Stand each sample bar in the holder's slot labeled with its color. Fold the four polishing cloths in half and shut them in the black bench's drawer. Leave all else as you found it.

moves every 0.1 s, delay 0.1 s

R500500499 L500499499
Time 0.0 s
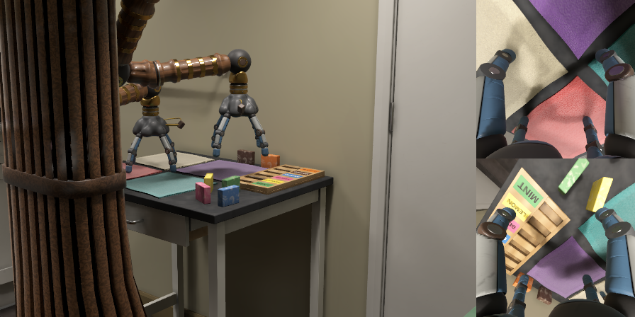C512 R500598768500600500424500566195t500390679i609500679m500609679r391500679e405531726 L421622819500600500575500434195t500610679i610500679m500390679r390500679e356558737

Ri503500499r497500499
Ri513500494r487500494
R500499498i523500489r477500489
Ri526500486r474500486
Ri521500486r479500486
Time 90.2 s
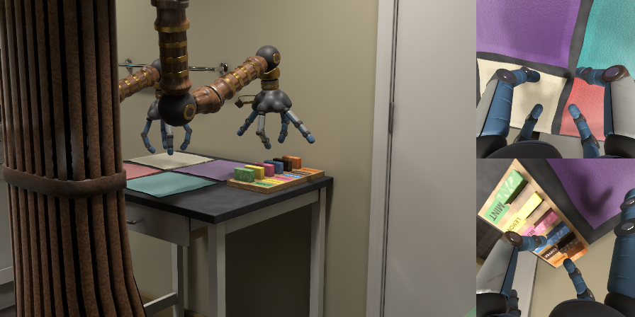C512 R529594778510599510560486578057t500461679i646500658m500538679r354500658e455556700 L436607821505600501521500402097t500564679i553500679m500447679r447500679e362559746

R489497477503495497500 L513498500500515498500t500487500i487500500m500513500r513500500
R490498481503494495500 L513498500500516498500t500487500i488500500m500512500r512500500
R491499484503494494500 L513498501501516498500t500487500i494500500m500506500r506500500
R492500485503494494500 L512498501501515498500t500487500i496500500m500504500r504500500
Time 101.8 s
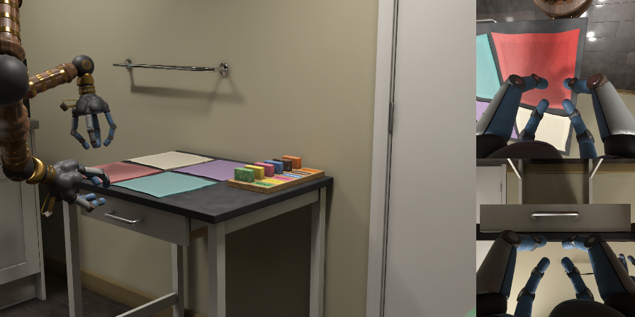C512 R392622718560541569466435568048t500463677i530500677m500531677r469500677e373528592 L370603820516598487401515492049t500535679i534500678m500466678r466500678e280555765

R499516499501500499500t500500501i504500502m500503502r497500502
R499515499501500499500t500500501i501500501m500500501r500500501
R499515499501500499500t500496503i510500504m500509504r491500504
R498515499501500499500t500498501
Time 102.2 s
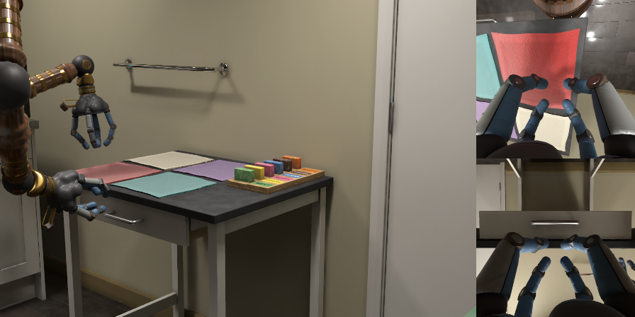C512 R392629718561539570464435567042t500467678i529500677m500529677r471500677e372532596 L370603820516598487401515492049t500535679i534500678m500466678r466500678e280555765

R498515500501500499500
R500514500501500499500
R501513502501500499500
R502512503501500499500m500501500
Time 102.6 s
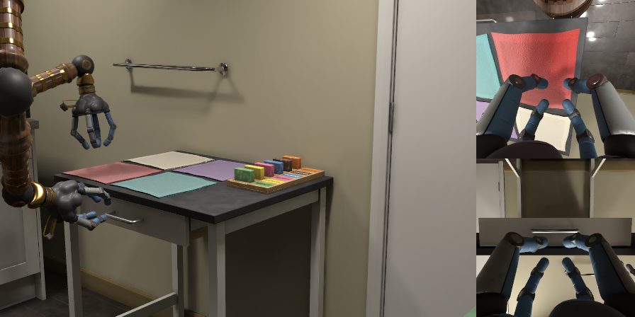C512 R392636718561536570463434566049t500465679i534500679m500534679r466500679e372535600 L370603820516598487401515492049t500535679i534500678m500466678r466500678e280555765

R503511504
R503509505
R503507505500500500500
R503506505
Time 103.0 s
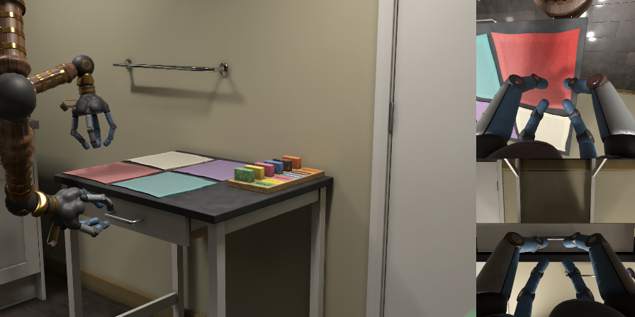C512 R394641720561535571463434565050t500465679i534500679m500535679r466500679e372538605 L370603820516598487401515492049t500535679i534500678m500466678r466500678e280555765

R503505505
R503503505
R503503504
R503502503
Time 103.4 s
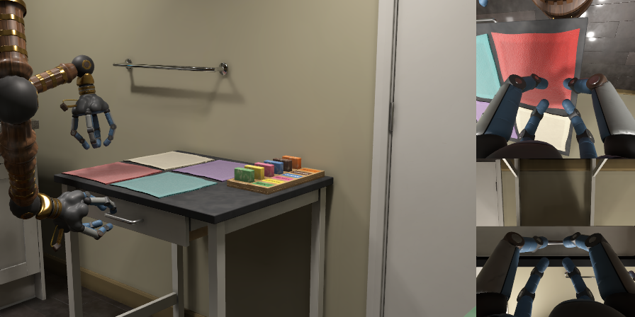C512 R396643722561535571463433565050t500465679i534500679m500535679r466500679e372540607 L370603820516598487401515492049t500535679i534500678m500466678r466500678e280555765

R502501502
hold
hold
hold
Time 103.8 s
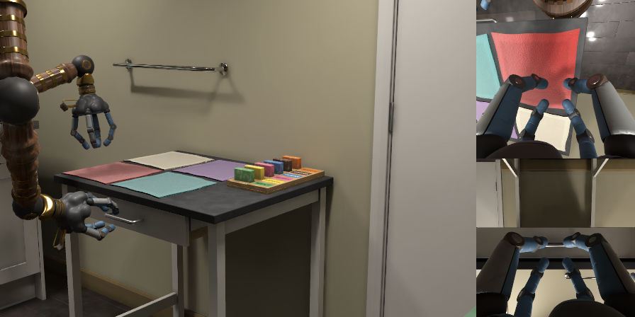C512 R397644723561535571463434565050t500465679i534500679m500535679r466500679e372541608 L370603820516598487401515492049t500535679i534500678m500466678r466500678e280555765

R501500503
R504502506
R506503508
R508504510
R509504510
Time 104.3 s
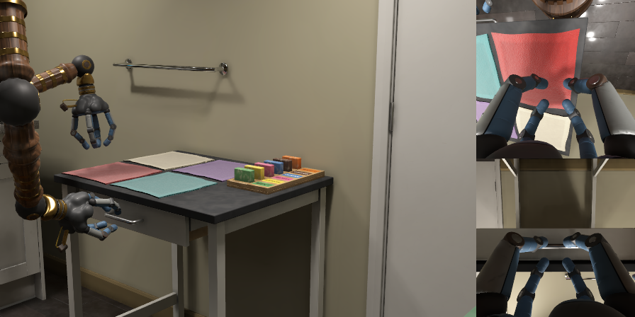C512 R399645725561535571463434565050t500465679i534500679m500535679r466500679e373542610 L370603820516598487401515492049t500535679i534500678m500466678r466500678e280555765

R508504510t500502500i497500500m500497500r502500500
R508504510t500503499i495500498m500495498r504500498
R508504510t500509496i486500494m500486494r514500494
R507503508t500503500i498500500m500497500r503500500
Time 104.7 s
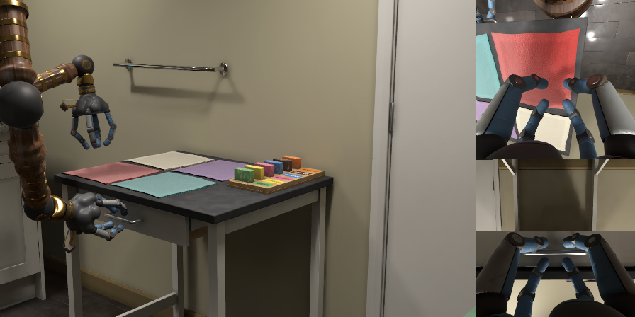C512 R403647730561535571463434565046t500467678i532500679m500532679r467500678e373544614 L370603820516598487401515492049t500535679i534500678m500466678r466500678e280555765

R505502506t500506498i491500497m500491497r508500497
R502501503t500497502i505500503m500505503r495500503
R500500501t500502499i496500499m500496499r503500499
Rt500510496i486500493m500485493r515500494
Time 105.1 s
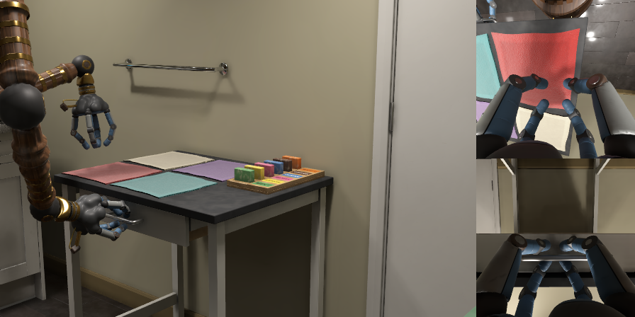C512 R406649733561535571463434565032t500473677i524500676m500524676r475500676e373545616 L370603820516598487401515492049t500535679i534500678m500466678r466500678e280555765

Rt500502502i499500502m500499502r500500502
Ri503500504m500503504r497500504
Rt500498503i505500505m500510504r490500504
Rt500504501i498500502r495500502
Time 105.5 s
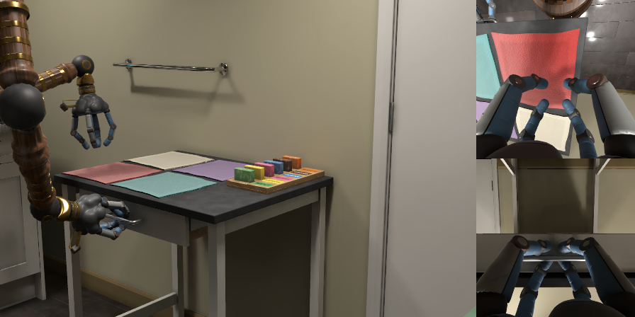C512 R406649733561535571463434565027t500475678i522500677m500522677r477500677e373545616 L370603820516598486401515492049t500535679i534500678m500466678r466500678e280555765

Rt500505500i496500501m500504501
Rt500505500i495500500
Rt500506500i494500500r499500500
Rt500505500i494500500
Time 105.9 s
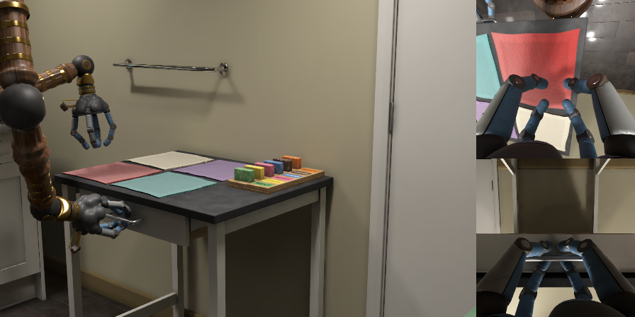C512 R406649733561535571463434565029t500479679i520500679m500528679r472500679e373545616 L370603820516598486401515492049t500535679i534500678m500466678r466500678e280555765

Rt500505500i494500500
Rt500506500i493500499
Rt500506500i493500499
Rt500506500i493500499
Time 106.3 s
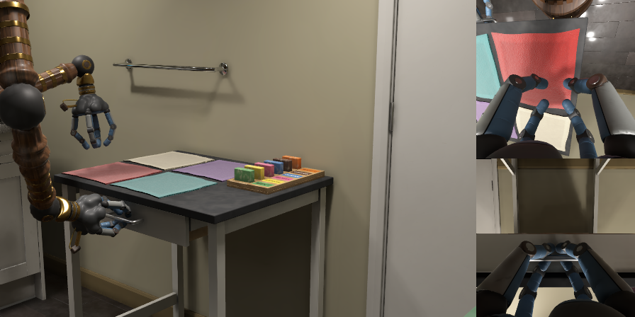C512 R406649733561535571463434565022t500486679i513500680m500528679r472500679e373545616 L370603820516598486401515492049t500535679i534500678m500466678r466500678e280555765

Rt500503499i495499499m500498499r501500500
Rt500507495i489499493m500489495r510500496
Rt500503499i495499499m500497500r502500500
Rt500501500i498499499m500497501r504500501
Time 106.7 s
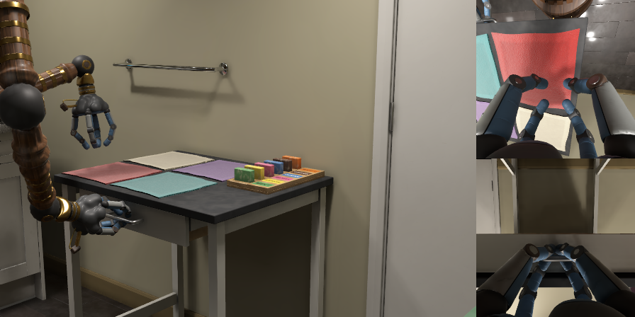C512 R406649733561535571463434565016t500489679i510501680m500525678r474500678e373545616 L370603820516598486401515492049t500535679i534500678m500466678r466500678e280555765

Ri498498499m500499502
Rm500496500r504500500
Rm500495500r506500499
Rm500495500
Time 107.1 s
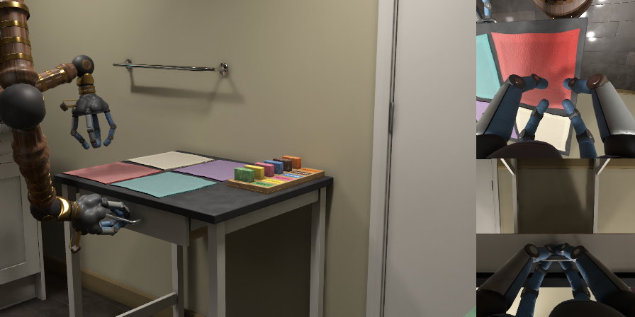C512 R406649733561535571463434565013t500489680i510501680m500521679r478500679e373545616 L370603820516598487401515492049t500535679i534500678m500466678r466500678e280555765

Rm500495500r505500500
Rm500495500r504500501
Rm500495499r504500500
Rm500494500r506500500
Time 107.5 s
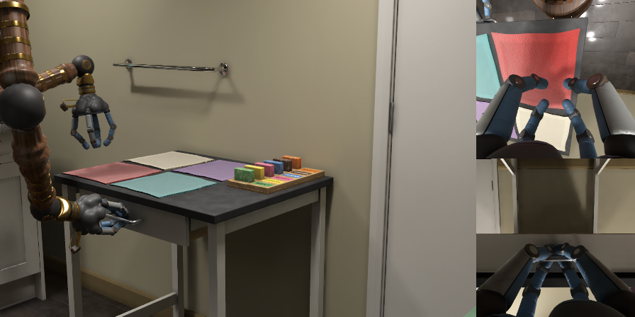C512 R406649733561535571463434565008t500488680i510501680m500516679r484500679e373545616 L370603820516598486401515492049t500535679i534500678m500466678r466500678e280555765

Rm500494499r506500499
Rm501494499r506500499
Rt500502498m501493499r507500499
Rt500509495i488500493m501489494r511500494
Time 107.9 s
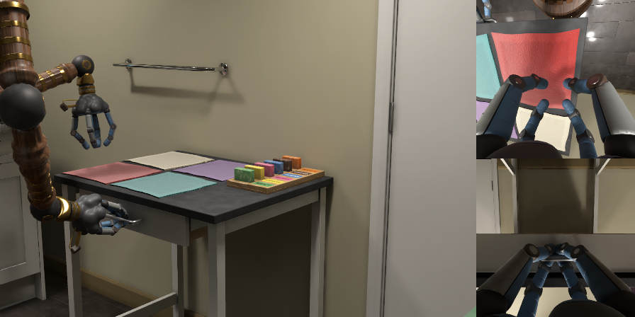C512 R406649733561535571463434565005t500488681i511500681m499513680r487500680e373545616 L370603820516598486401515492049t500535679i534500678m500466678r466500678e280555765

Rt500519489i473500483m500475483r524500484
Rt500528482i462500471m500464471r535500472
Rt500530479i459500466m500461467r538500468
Rt500530478i458499464m500460465r540500466
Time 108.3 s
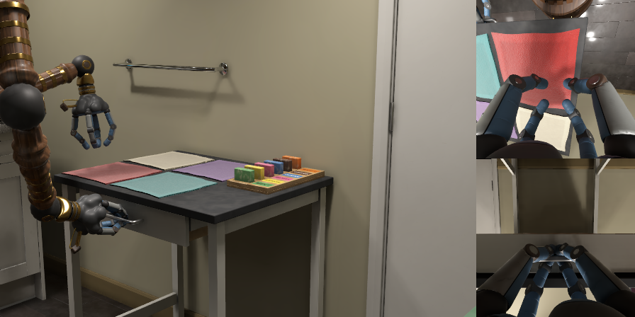C512 R406649733561535571463434565000t500490679i509501679m500510679r490500679e373545616 L370603820516598486401515492049t500535679i534500678m500466678r466500678e280555765

hold
Rr539500467
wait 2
R497499498
R495499496
R494499495
R492499493
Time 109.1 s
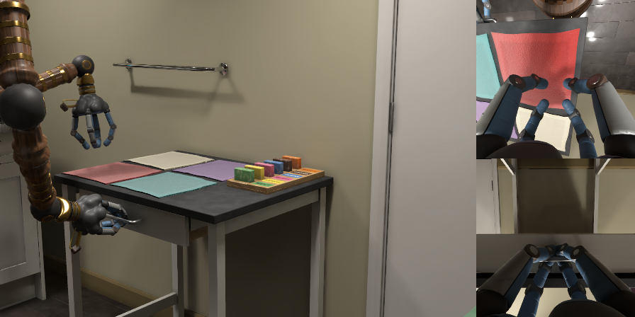C512 R406649732561535571463434565000t500491679i508501679m500509679r491500678e373545616 L370603820516598486401515492049t500535679i534500678m500466678r466500678e280555765

R492499493
R492499493
R492499493
R492499493
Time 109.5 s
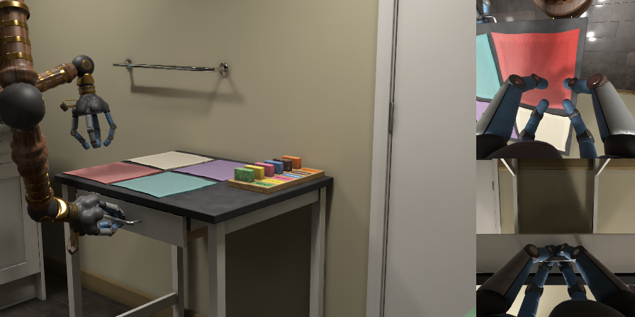C512 R404649731561535571463434565000t500491679i508501679m500509679r491500678e373544615 L370603820516598486401515492049t500535679i534500678m500466678r466500678e280556765

R492499493
R492499493
R492499493
R492499493
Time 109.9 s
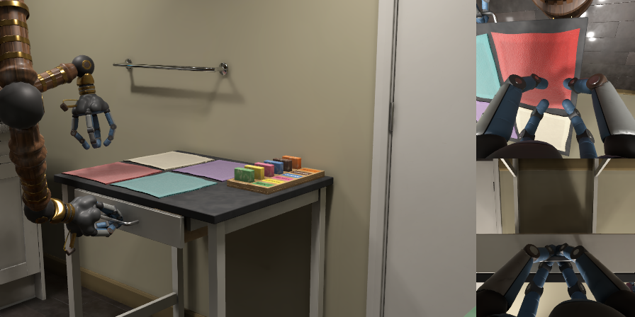C512 R403649729561535571463434565000t500491679i508501679m500509679r491500678e373544614 L370603820516598486401515492049t500535679i534500678m500466678r466500678e280556765

R492499493
R492499493
R493499494
hold
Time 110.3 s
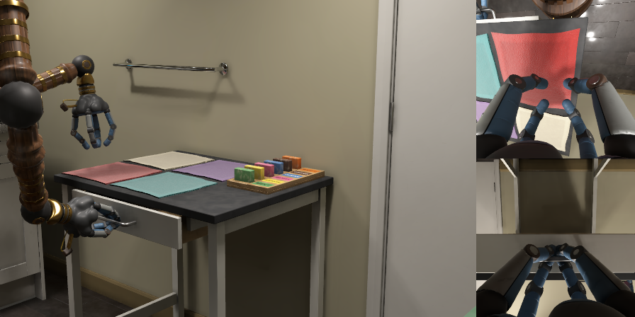C512 R401649727561535571463434565000t500491679i508501679m500509679r491500678e373543613 L370603820516598486401515492049t500535679i534500678m500466678r466500678e280556765

hold
hold
R494499495
R492499492
R489499489
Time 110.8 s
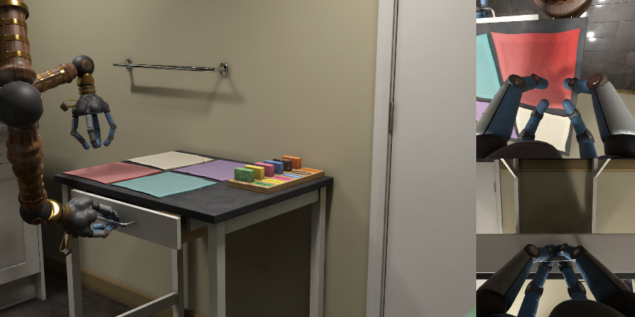C512 R400649726561535571463434565000t500491679i508501679m500509679r491500678e373543613 L370603820516598486401515492049t500535679i534500678m500466678r466500678e280556765

R486499487
R484499484
R482499482
R481499481
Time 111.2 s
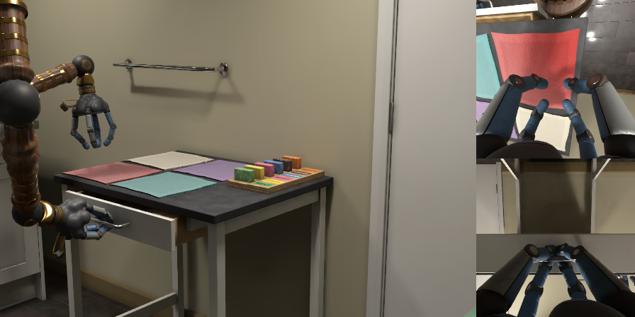C512 R396649721561535571463434565000t500491679i508501679m500509679r491500678e372542611 L370603820516598486401515492049t500535679i534500678m500466678r466500678e280556765

R481499481501500499500
R481499481
R481499481
R481499482 L498499500
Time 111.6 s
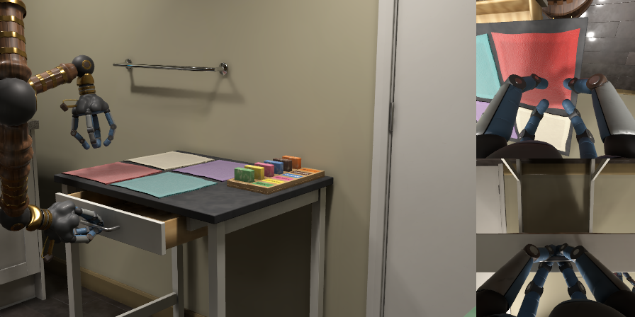C512 R390649714562534571462433564000t500491679i508501679m500509679r491500678e371541608 L370603820516598486401515492049t500535679i534500678m500466678r466500678e280556765

R481499482
R481499481
R481499481
R481499481
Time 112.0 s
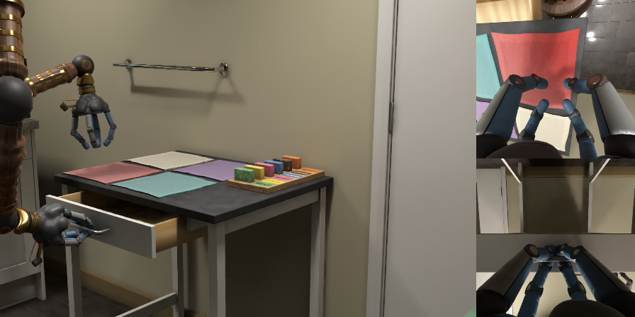C512 R384649707562534571462433564000t500491679i508501679m499509679r491500678e369540606 L370603820516598486401515492049t500535679i534500678m500466678r466500678e280556765

R481499481
R481499481
R481499482
R483499484
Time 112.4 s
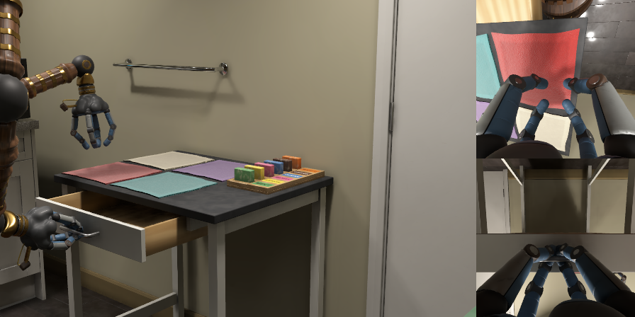C512 R378649700562534571462433564000t500491679i508501679m499509679r491500678e368539603 L370603820516598486401515492049t500535679i534500678m500466678r466500678e280556765

R485499486
R487499489
R489499492
R492499495
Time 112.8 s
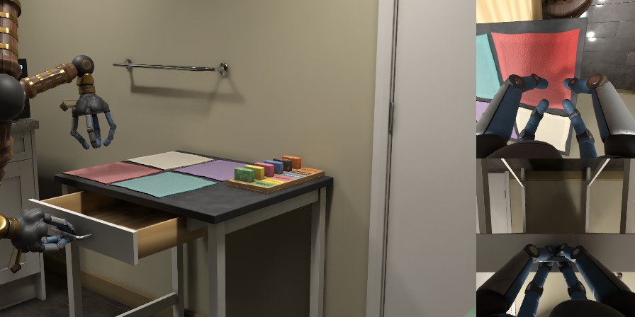C512 R374649695562534571462433564000t500491679i508501679m499509679r491499678e366538602 L370603820516598486401515492049t500535679i534500678m500466678r466500678e280555765

hold
hold
R495499497
R493499496
R492499494
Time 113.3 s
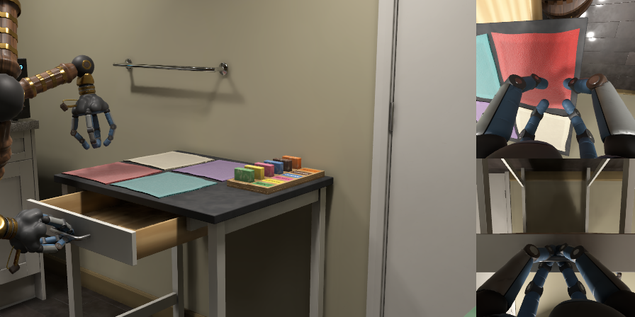C512 R373649695562534571462433564000t500491679i508501679m499509679r491499678e366538602 L370603820516598486401515492049t500535679i534500678m500466678r466500678e280555765

R491499494
R491499494
R491499493
R491499493
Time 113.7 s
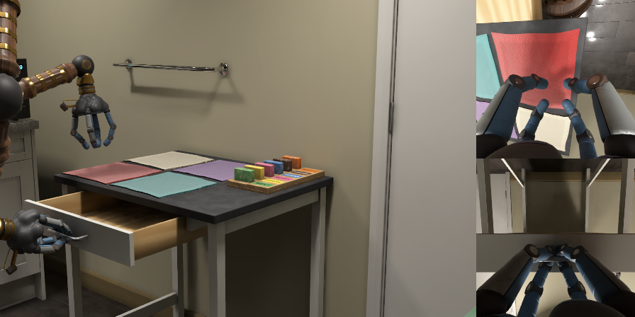C512 R371649693562534571462433564000t500491679i508501679m499509678r491499678e365538602 L370603820516598487401515492049t500535679i534500678m500466678r466500678e280555765

R491499493
R491499494
R491499494
R491499493
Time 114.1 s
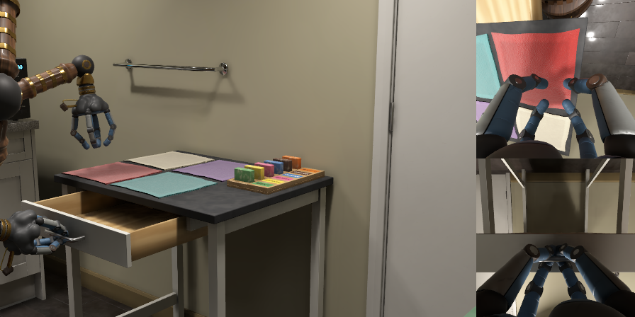C512 R370649691562534571462433564000t500491679i508501679m499509678r490499678e365537601 L370603820516598486401515492049t500535679i534500678m500466678r466500678e280555765

R491499493
R491499493
R491499493
R491499493
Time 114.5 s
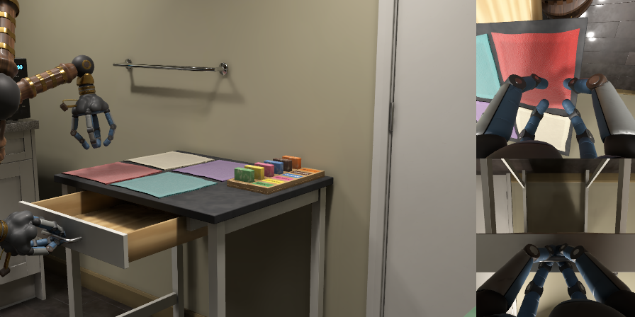C512 R368649689562534571462433564000t500491679i508501679m499509678r491499678e364537601 L370603820516598486401515492049t500535679i534500678m500466678r466500678e280555765

R492499494
R492499494
R491499493
R491499493
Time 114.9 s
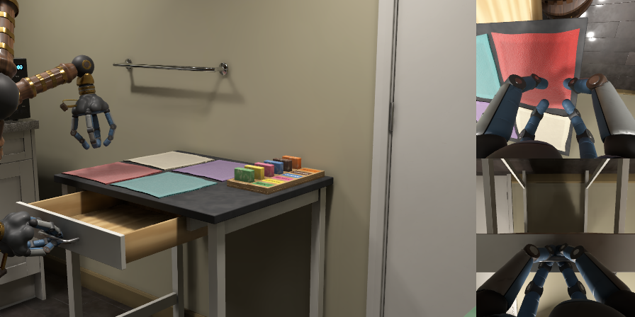C512 R366649687562534571462433564000t500491679i508501679m499509678r491499678e363537600 L370603820516598486401515492049t500535679i534500678m500466678r466500678e280555765

R491499493
R491499494
R491499494
R492499494
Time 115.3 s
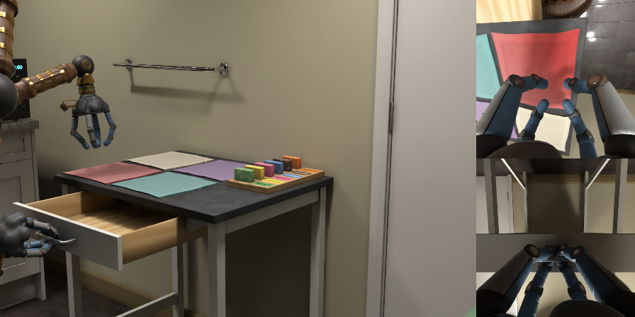C512 R365649685562534571462433564000t500491679i508501679m499509678r490499678e363537600 L370603820516598486401515492049t500535679i534500678m500466678r466500678e280555765

R491499493
R491499493
R491499493
R491499494
